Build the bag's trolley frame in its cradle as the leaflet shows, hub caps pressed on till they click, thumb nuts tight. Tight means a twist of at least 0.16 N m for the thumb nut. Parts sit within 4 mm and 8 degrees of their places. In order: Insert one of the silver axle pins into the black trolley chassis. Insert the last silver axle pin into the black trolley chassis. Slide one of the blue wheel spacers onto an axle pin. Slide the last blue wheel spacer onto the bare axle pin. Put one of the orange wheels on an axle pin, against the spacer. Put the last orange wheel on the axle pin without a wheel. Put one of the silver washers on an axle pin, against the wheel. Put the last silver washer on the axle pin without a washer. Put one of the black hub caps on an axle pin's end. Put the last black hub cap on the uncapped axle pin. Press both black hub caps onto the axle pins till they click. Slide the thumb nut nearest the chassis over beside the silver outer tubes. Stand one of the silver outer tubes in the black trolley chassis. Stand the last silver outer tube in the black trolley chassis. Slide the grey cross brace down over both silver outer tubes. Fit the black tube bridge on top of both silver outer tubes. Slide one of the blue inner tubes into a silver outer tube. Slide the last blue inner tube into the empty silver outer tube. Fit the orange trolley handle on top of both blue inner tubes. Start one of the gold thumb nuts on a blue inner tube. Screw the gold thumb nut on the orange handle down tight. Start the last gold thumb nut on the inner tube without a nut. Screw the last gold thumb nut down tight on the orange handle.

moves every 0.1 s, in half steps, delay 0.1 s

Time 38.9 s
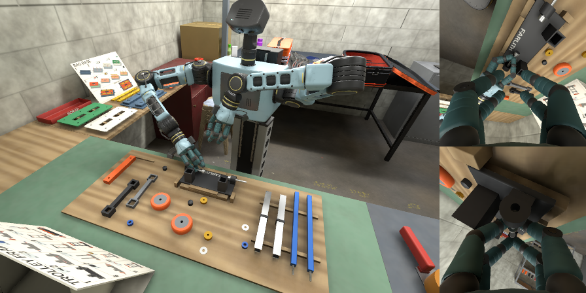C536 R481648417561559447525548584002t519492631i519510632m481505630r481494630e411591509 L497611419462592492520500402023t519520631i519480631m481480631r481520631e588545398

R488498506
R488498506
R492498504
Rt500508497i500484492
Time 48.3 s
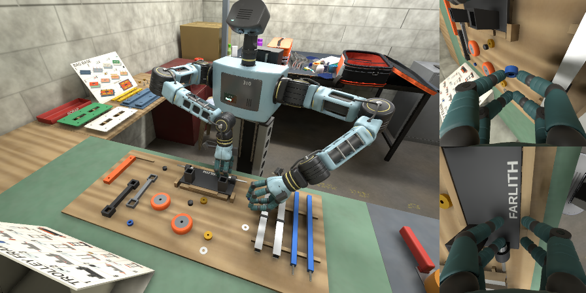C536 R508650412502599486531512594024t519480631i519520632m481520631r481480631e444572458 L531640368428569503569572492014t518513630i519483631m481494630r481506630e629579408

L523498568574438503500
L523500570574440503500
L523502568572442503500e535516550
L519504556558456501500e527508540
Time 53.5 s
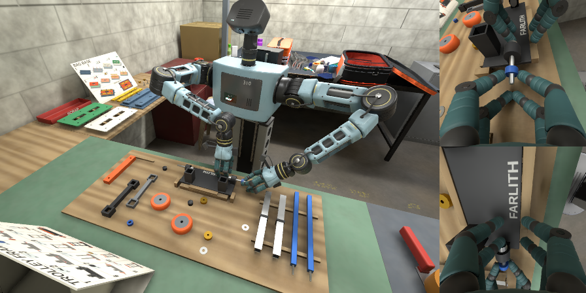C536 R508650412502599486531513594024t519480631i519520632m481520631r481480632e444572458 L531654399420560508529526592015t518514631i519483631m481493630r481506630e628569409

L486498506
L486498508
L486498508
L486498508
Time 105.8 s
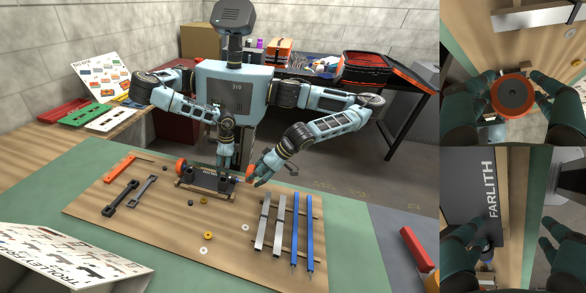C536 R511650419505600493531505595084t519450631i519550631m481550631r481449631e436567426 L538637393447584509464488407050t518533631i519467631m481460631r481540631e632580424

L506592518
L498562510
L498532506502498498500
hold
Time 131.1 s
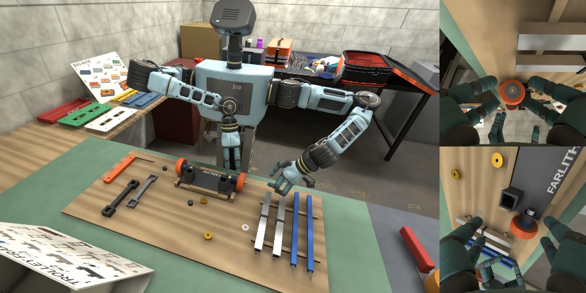C536 R515631399512594468508532595086t519450631i519552632m481552632r481448632e436558428 L552645392442579519469500405039t519527612i519473612m481473612r481527612e636583435

R513500448515582448500t500513487i500490493m500490493r500511491
R511498450517582448500t500516483i500486486m500486486r500515485
R511500454521582448500t500513486i500484483m500484483r500516484
R511500456523582448500t500509490i500487486m500487486r500512487e482536500
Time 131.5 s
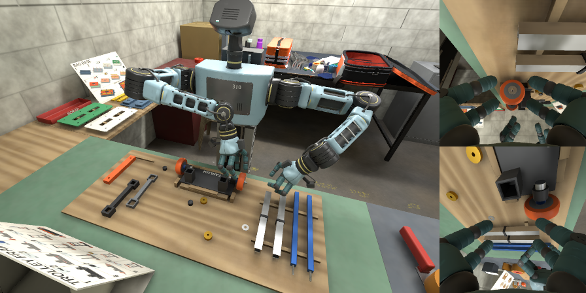C536 R518631390524591468559513580052t519469616i519537623m481537623r481464621e432564428 L552645392442579519469500405039t519527612i519473612m481473612r481527612e636583435

R511500456527580448500t500503497i500491490m500491490r500509491
R511500458529578448500t500503498i500493494m500493494r500506495
R509500458533578448500i500498497m500498497r500502497
R509500460535578447500t500502499i500498499m500498499r500502499
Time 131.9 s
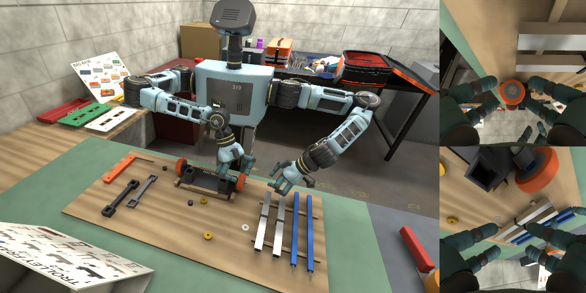C536 R521631382536588468588480543033t519475610i519525610m481525610r481476610e430571427 L552645392442579519469500405039t519527612i519473612m481473612r481527612e636583435

R509500460539576447500t500503498i500496498m500496498r500504498
R509502460541574449500t500501499i500500499m500500499r500501499e496540500
R509502460543572449500i500499500m500500499
R509504460545572449500i500501500m500501500
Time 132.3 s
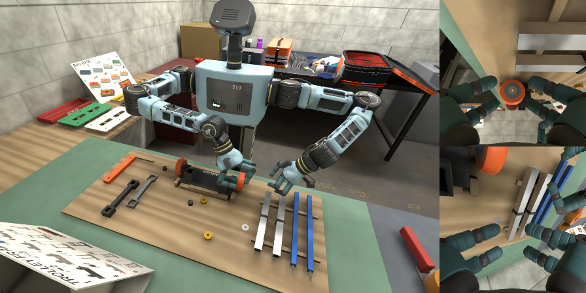C536 R523631375548582469585448494029t519477608i519523609m481523609r481478609e429579427 L552645392442579519469500405039t519527612i519473612m481473612r481527612e636583435

R511504460549570449500
R509508460551568449500
R511510458553566451500
R511514458557566451500e516542500
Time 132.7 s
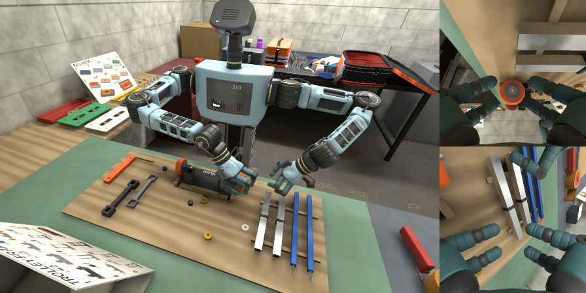C536 R525632368558576471555436446030t519477608i519523609m481523609r481477609e429586427 L552645392442579519469500405039t519527612i519473612m481473612r481527612e636583435

R511520458559564451500e522542498
R511524460561562451500e524544500
R511534464563558453500
R510542468563556453500
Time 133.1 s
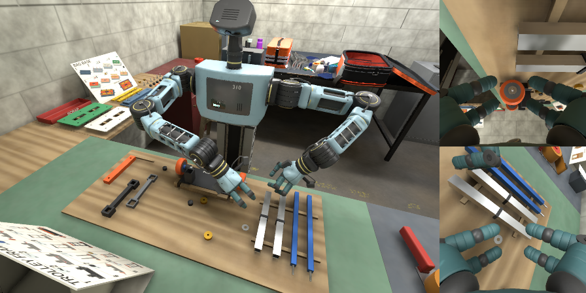C536 R527636360568568473511453412030t519477608i519523609m481523609r481477609e433593427 L552645392442579519469500405039t519527612i519473612m481473612r481527612e636583435

R508554476563552457500
R504562484559548461500
R504564494546534471500
R502558498528522482500
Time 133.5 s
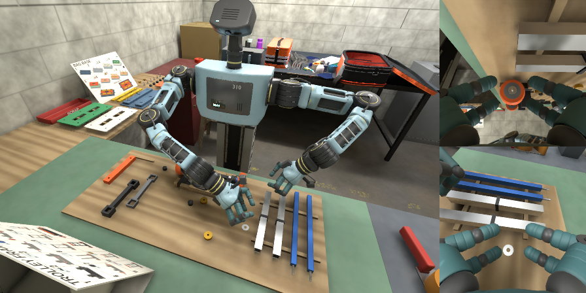C536 R529645356576560475475490404030t519477608i519523609m481523609r481477609e438603428 L552645392442579519469500405039t519527612i519473612m481473612r481527612e636583435

R502538502
hold
hold
hold
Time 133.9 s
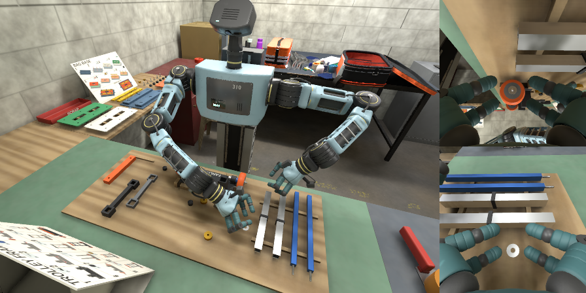C536 R530651355578557475469500405030t519477608i519523609m481523609r481477609e440608430 L552645392442579519469500405039t519527612i519473612m481473612r481527612e636583435

R498498502500500500500
hold
hold
R502514502
R504530502
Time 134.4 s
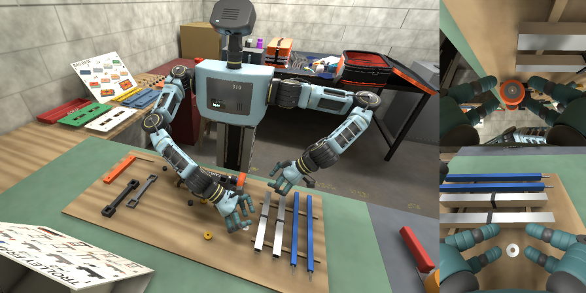C536 R529651355578557475469500405030t519477608i519523609m481523609r481477609e440608430 L552645392442579519469500405039t519527612i519473612m481473612r481527612e636583435

R506542500
R506540500
R504526500
hold
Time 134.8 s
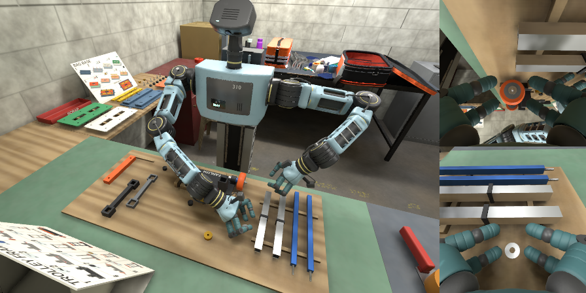C536 R531658355578557475469500405030t519477608i519523609m481523609r481477609e444611430 L552645392442579519469500405039t519527612i519473612m481473612r481527612e636583435

hold
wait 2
R498500502m500500501
Rt500504500i500495500m500495500r500504500
hold
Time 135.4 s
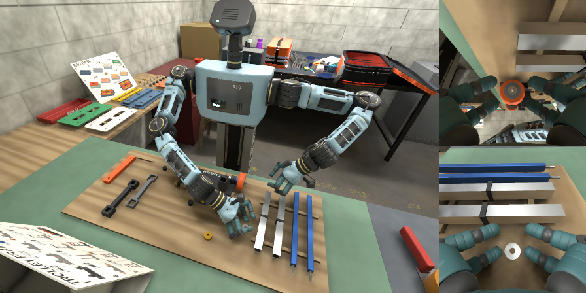C536 R531659355578557475469500405030t519477608i519523609m481523609r481477609e445612431 L552645392442579519469500405039t519527612i519473612m481473612r481527612e636583435

Rt500504500i500495500m500495500r500504500
Rt500504500i500495500m500495500r500504500
Rt500504501i500495501r500504501
Rt500504501i500495501m500496501r500504501
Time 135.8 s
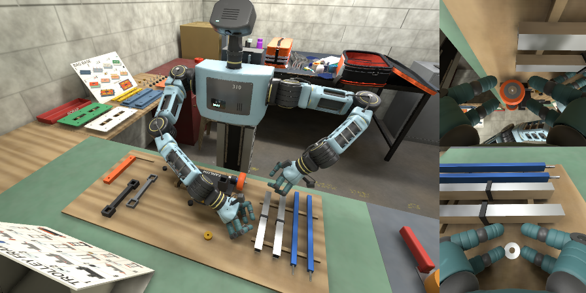C536 R531659355578558475469500405018t519483609i519517609m481517609r481482608e445612431 L552645392442579519469500405039t519527612i519473612m481473612r481527612e636583435

Rt500505500i500495500m500496500r500505500
Rt500505500i500495500m500495500r500505500
Rt500505500i500495500m500495500r500505500
Rt500505500i500495500m500500501r500500501
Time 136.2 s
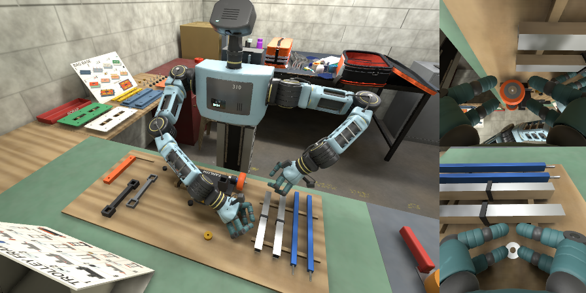C536 R531659355578558475469500405006t519489609i519511609m481514609r481486609e445612431 L552645392442579519469500405039t519527612i519473612m481473612r481527612e636583435

Rt500505500i500495500m500500499r500500499
Ri500497500m500499499r500501499
Rt500502497i500495495m500492495r500508495
Rt500504496i500493493m500490494r500511494
Rt500500498i500498497m500494497r500506497
